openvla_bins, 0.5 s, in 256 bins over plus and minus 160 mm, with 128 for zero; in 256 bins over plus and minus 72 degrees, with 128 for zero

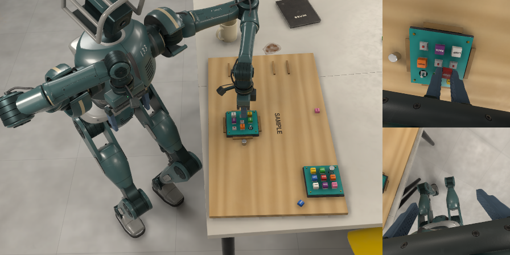R -183 -35 1471, 8 65 76, -75 54 -38, 110. L 201 -58 1853, 9 65 75, 11 -76 64, 16. Base. Camera 1450, -8 -65 -76

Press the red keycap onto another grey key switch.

128 128 128 128 128 128 255 124 142 124 128 124 123 1 128 128 128
